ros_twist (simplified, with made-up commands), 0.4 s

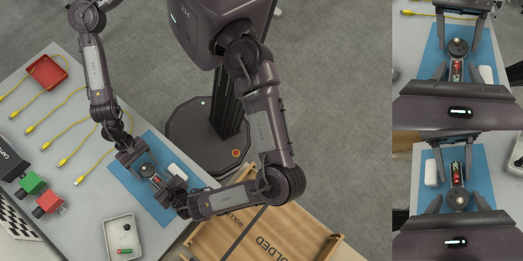R 412 199 885, -17 65 -74, 97 25 0, 74. L 395 256 882, 20 -75 -64, -97 -26 0, 53. Base. Camera 411 540 2033, -19 -31 -93, -86 51 1

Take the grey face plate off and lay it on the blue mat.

right_twist: {linear: {x: 0.001, y: 0.001, z: 0.009}, angular: {x: -0.08, y: -0.01, z: 0.00}}
right_gripper: {position: 0.034}
left_twist: {linear: {x: 0.008, y: -0.025, z: -0.024}, angular: {x: 0.00, y: 0.00, z: 0.00}}
left_gripper: {position: 0.053}
cmd_vel: {linear: {x: 0.000, y: 0.000}, angular: {z: 0.000}}
